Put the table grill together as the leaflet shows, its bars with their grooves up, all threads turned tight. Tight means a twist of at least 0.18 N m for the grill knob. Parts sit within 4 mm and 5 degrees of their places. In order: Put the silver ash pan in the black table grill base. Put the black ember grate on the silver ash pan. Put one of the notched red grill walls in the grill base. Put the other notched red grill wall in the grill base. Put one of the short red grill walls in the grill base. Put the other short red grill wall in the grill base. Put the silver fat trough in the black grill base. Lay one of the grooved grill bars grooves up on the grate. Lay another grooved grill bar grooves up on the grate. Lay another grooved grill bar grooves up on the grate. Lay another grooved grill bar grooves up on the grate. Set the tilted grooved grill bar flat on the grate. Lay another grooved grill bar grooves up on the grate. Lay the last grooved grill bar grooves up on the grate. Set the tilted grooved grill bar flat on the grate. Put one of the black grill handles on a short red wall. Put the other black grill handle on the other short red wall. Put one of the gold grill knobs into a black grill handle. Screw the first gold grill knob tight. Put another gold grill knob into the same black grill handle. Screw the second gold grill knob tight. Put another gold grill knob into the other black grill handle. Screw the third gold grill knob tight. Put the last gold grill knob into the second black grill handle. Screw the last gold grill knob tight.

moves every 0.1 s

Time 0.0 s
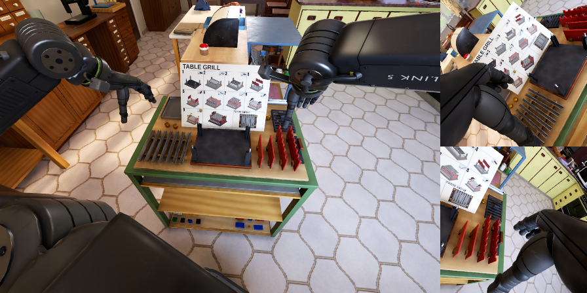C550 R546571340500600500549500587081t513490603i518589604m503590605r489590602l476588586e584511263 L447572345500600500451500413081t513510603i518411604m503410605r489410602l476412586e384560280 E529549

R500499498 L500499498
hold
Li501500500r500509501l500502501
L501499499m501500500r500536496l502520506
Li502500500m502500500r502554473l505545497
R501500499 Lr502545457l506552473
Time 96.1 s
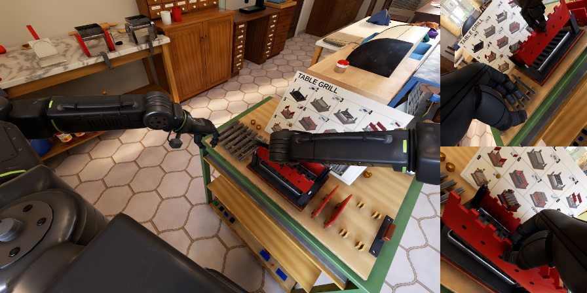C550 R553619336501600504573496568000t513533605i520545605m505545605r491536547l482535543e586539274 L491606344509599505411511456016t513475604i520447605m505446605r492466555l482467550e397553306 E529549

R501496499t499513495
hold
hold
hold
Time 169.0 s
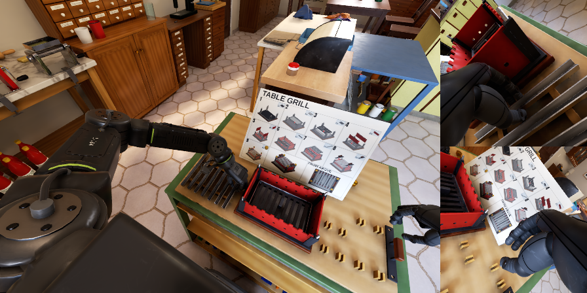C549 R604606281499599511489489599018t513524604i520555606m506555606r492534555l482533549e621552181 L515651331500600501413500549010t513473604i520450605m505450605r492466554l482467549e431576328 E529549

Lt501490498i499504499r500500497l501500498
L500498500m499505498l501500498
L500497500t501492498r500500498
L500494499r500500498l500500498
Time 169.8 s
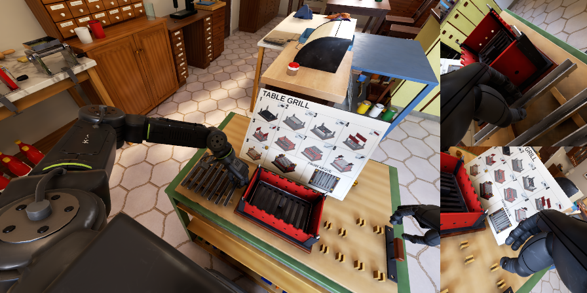C550 R604606281499599511489489599018t513524604i520555606m506555606r492534555l482533549e621552181 L515642331500600501413500549010t513473605i520450606m505450605r492466549l482467545e429573328 E529549

L500456499
L504454497
L510453494t500491497r500499499l500499499
L524455487500500500500
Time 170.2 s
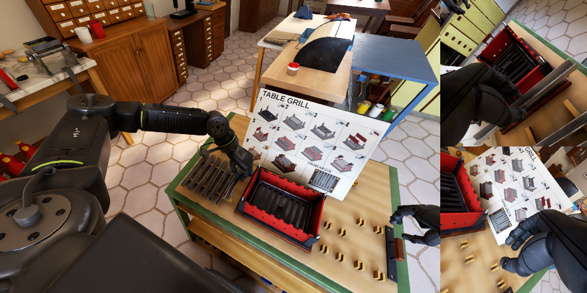C549 R604606281499599511489489599018t513524604i520555606m506555606r492534555l482533549e621552181 L517626330500600501413500549010t513473605i520450606m505450605r492466548l482466543e428566329 E529549

L536462482
L542479479e536493513
L539499480500499500500
L526518486r500499499
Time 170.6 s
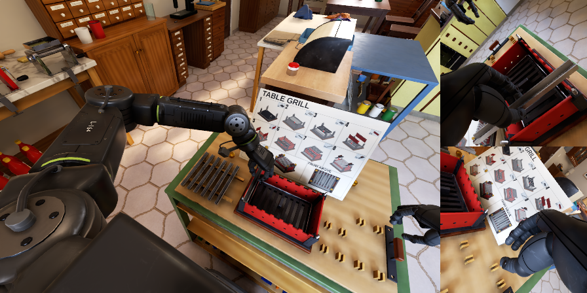C549 R604607281499599511489489599018t513524604i520555606m506555606r492534555l482533549e621552181 L531620324499600501412499548010t512472604i520450606m505450605r492465548l482465543e438563333 E529549

L512529493
L502525497
hold
hold
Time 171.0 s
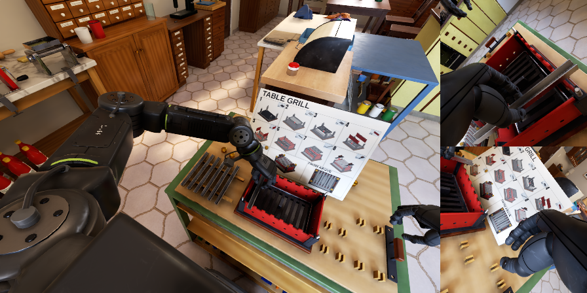C550 R604606281499599511489489599018t513524604i520555606m506555606r492534555l482533549e621552181 L533628322500600501412499548010t512472604i520450606m505450605r492465547l482465543e442567333 E529549

hold
hold
L499500500498501500500
L499501501497501501500
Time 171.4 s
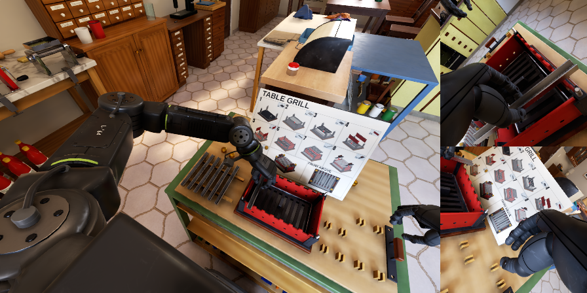C549 R604606281499599511489489599018t513524604i520555606m506555606r492534555l482533549e621552181 L533628323500600500413500549010t512472604i520450606m505450605r492465547l482465543e442568333 E529549

L499502500
L499503500
L499505499
L499506499
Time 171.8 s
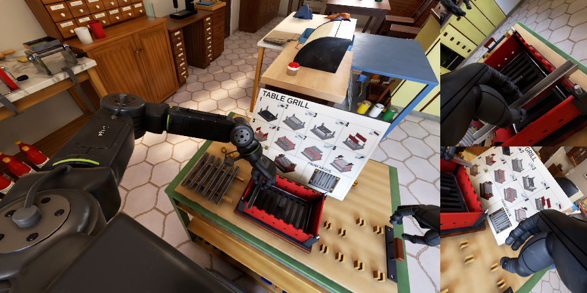C549 R604606281499599511489489599018t513524604i520555606m506555606r492534555l482533549e621552181 L533629323499600498413500549010t512472604i520450606m505450605r492465547l482465543e442569333 E529549

L499506499
L499506500
L499506500
L499505500
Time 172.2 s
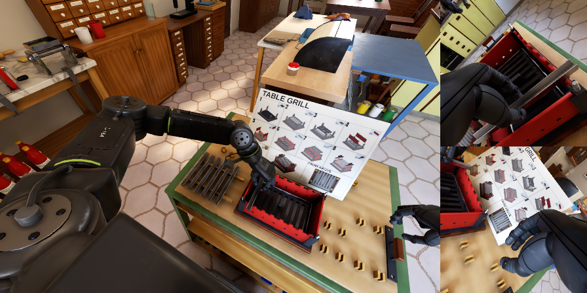C550 R604606281499599511489489599018t513524604i520555606m506555606r492534555l482533549e621552181 L533632323499600498413500549010t512472604i520450606m505450605r492465547l482465543e443570333 E529549

L499504499
L499503499
hold
hold
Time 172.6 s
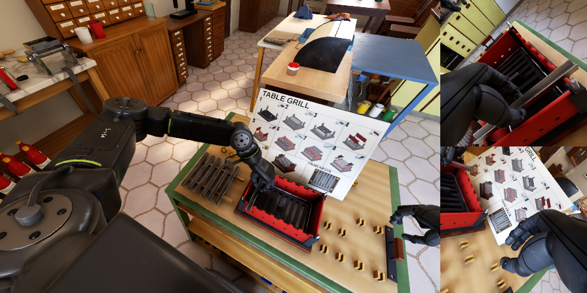C549 R604606281499599511489489599018t513524604i520555606m506555606r492534555l482533549e621552181 L533633323499600498413500549010t512472604i520450606m505450605r492465547l482465543e443571333 E529549

hold
Lt500494498m500503499r500499500
Lt500498500i500501500m500501500r500499500
Lt500501500i500499500m500499500r500501500
Lt500501500i500498500m500499500r500501500
Lt500502500i500498500m500498500
Lt500502500i500497500m500497500
Lt500503500i500497500m500497500
Lt500502500i500497500r500500503l500500502
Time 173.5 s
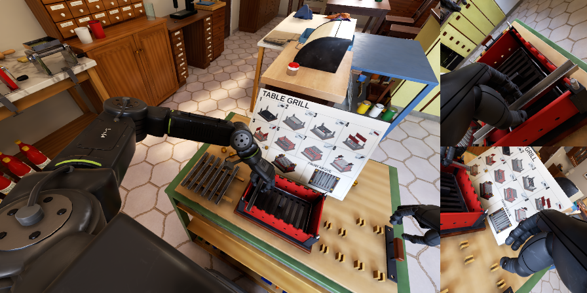C549 R604606281499599511489489599018t513524604i520555606m506555606r492534555l482533549e621552181 L533633323499600498413500549017t512476605i520446606m505446605r492465547l482465543e443571333 E529549

Lr500501503l500501503
Lt501500500m500499500r500501506l500502505
hold
Lr500501503l500500503
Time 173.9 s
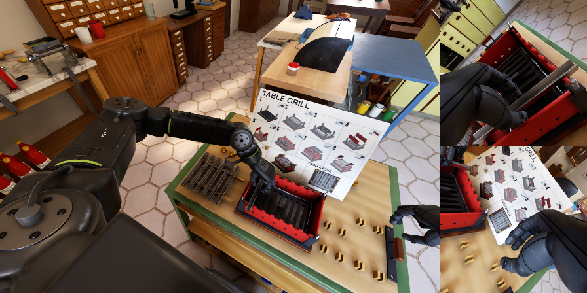C549 R604606281499599511489489599018t513524604i520555606m506555606r492534555l482533549e621552181 L533633323499600498413500549020t512477605i520444606m505445605r492466552l482467547e443571333 E529549

L500496499r500500502l501500501
L499484499r500500502l501500501
L495472501l500500501
L481474509l500500501e480485499
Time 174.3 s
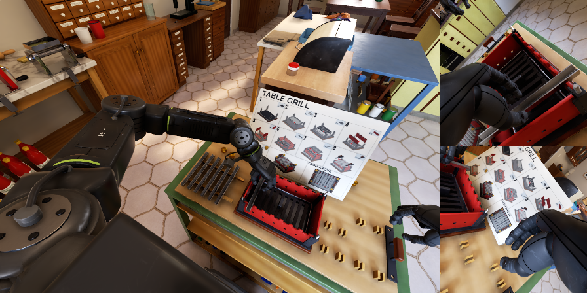C550 R604607281499599511489489599018t513524604i520555606m506555606r492534555l482533549e621552181 L533629323499600498413500549020t513477605i520444606m505445605r492466555l482467549e442569333 E529549

L465484517l500500501e469487495
L454500523501500499500
L451512524
L454526522
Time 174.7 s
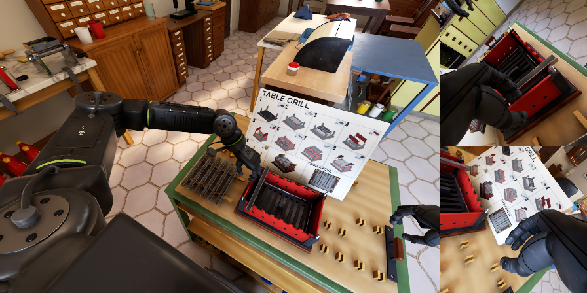C549 R604606281499599511489489599018t513524604i520555606m506555606r492534555l482533549e621552181 L519626330500600499413500549020t513477605i520444606m505445605r492466555l482467550e430566330 E529549

L461534519501500500500
L474540512
L486540506
L495528501
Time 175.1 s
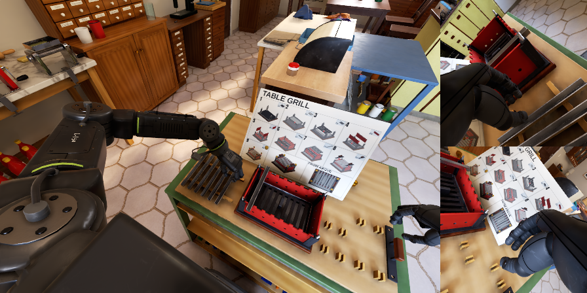C549 R604606281499599511489489599018t513524604i520555606m506555606r492534555l482533549e621552181 L509639335500600500413500549020t513477605i520444606m505445605r492466555l482467550e424570326 E529549

hold
L500503499
hold
hold
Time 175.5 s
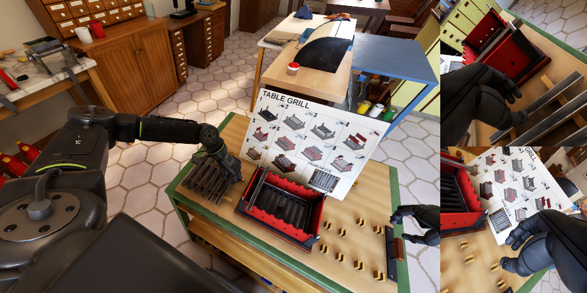C549 R604606281499599511489489599018t513524604i520555606m506555606r492534555l482533549e621552181 L509643335500600500413500549020t513477605i520444606m505445605r492466555l482467550e425572326 E529549

L499505499
L499510499e504502501
L499514499
L500513500
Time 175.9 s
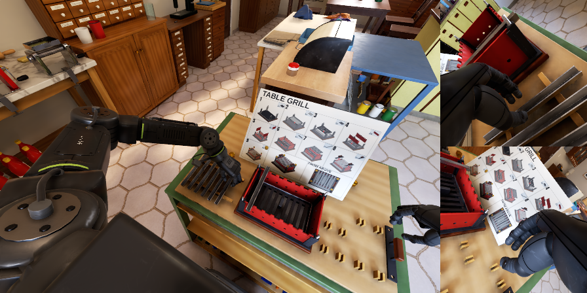C549 R604607281499599511489489599018t513524604i520555606m506555606r492534555l482533549e621552181 L509647335500600500413500549020t513477605i520444606m505445605r492466555l482467550e426573326 E529549

L500512499
L500509499
L499507499
L499504499
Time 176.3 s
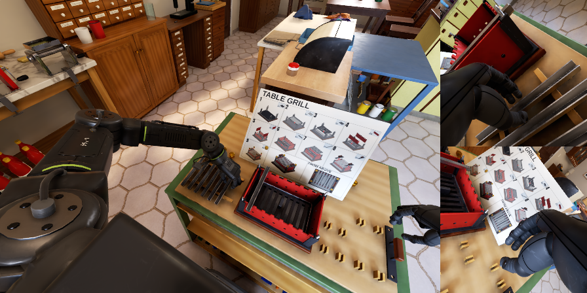C549 R604607281499599511489489599018t513524604i520555606m506555606r492534555l482533549e621552181 L509650335500600500413500549020t513477605i520444606m505445605r492466555l482467550e427575326 E529549

hold
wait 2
Lt500494500i500507499m500505500
hold
Lt500499500i500506500m500505500
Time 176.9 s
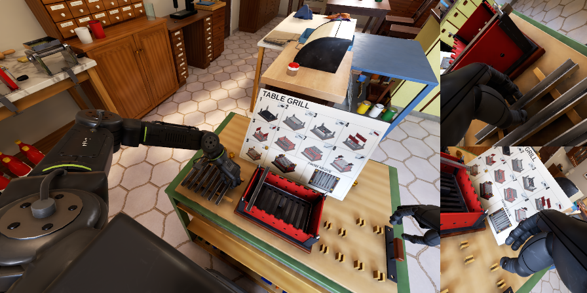C549 R604607281499599511489489599018t513524604i520555606m506555606r492534555l482533549e621552181 L509651335500600500413500549013t513474605i520449605m505448605r492466555l482467550e427575326 E529549

Li501500500m500505500
Lt500497499i500501499m500501499
Lt501490498i499502499m500501499r500500499l500500499
Lt501486496i499504498m500502498r500500497l500500498
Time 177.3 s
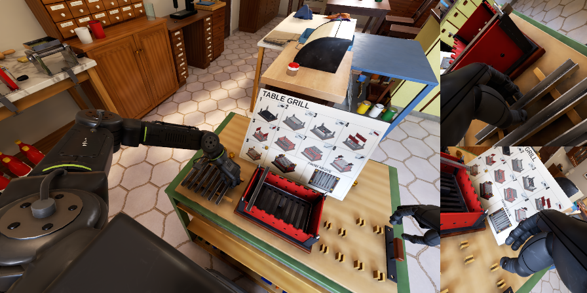C549 R604607281499599511489489599018t513524604i520555606m506555606r492534555l482533549e621552181 L509651335500600500413500549011t513474605i520450605m505450605r492466555l482467550e427575326 E529549

Lt501489497i499505499l501500498
Lm500504498l501500498
L500498499m500505498r500500498l501500498
L499495499i499506498r500500498
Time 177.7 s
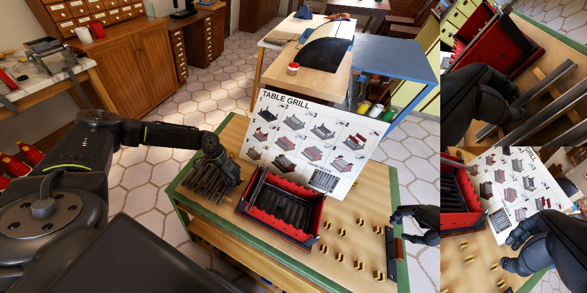C549 R604607281499599511489489599018t513524604i520555606m506555606r492534555l482533549e621552181 L509651335500600500413500549010t513472604i520449606m505449605r492466552l483467547e427575326 E529549

L499492499r500500498l500500498
L499484500
L500473499r500500498l500500498
L500462500
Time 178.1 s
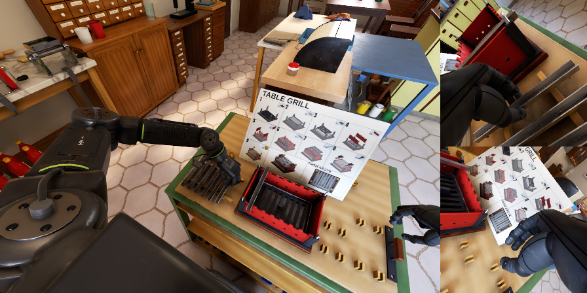C550 R604607281499599511489489599018t513524604i520555606m506555606r492534555l482533549e621552181 L509646335500600500413500549010t513472604i520450605m505449605r492467550l482467545e426573326 E529549

L499457499
L499455499r499499499l500499499e492481501
L500455499e494479502
L509456495
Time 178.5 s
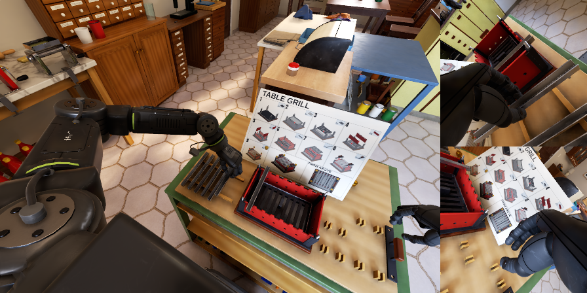C549 R604606281499599511489489599018t513524604i520555606m506555606r492534555l482533549e621552181 L509630335500600501413500549010t513472604i520450605m505449605r492466548l482466544e422566326 E529549

L521461488
L536471480r500499499l500499499
L549483474
L556494470
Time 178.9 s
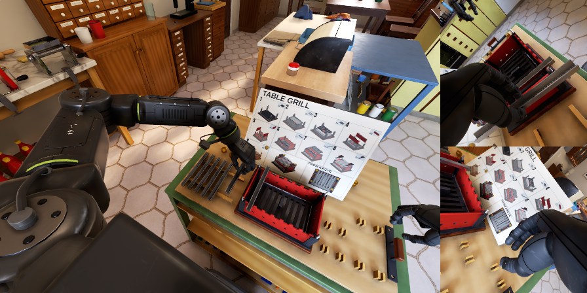C549 R604606281499599511489489599018t513524604i520555606m506555606r492534555l482533549e621552181 L520619330500600500413500549010t513472604i520450605m505449605r491465548l482465543e429563330 E529549

L558501469e554503515
L549512473
L534525481
L518527489
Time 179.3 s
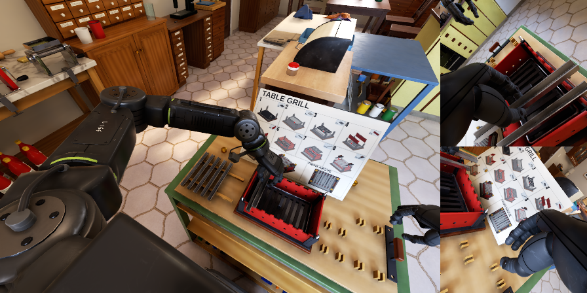C549 R604607281499599511489489599018t513524604i520555606m506555606r492534555l482533549e621552181 L537623320499600500413499549010t513472604i520450605m505449605r492465547l482465543e445565334 E529549

L506519495
hold
hold
hold
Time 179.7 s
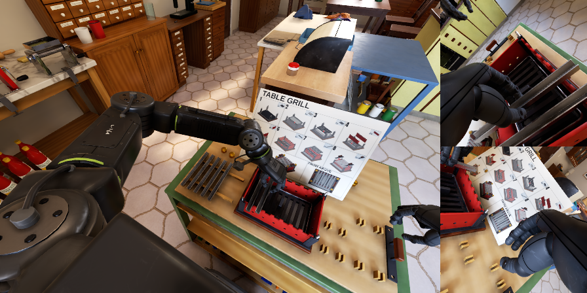C549 R604606281499599511489489599018t513524604i520555606m506555606r492534555l482533549e621552181 L539628319500600500413500549010t513472604i520450605m505449605r492465547l482465543e448568334 E529549

hold
L499500500499499499500
L498501501497499498500
L498503501
L498504501498499499500
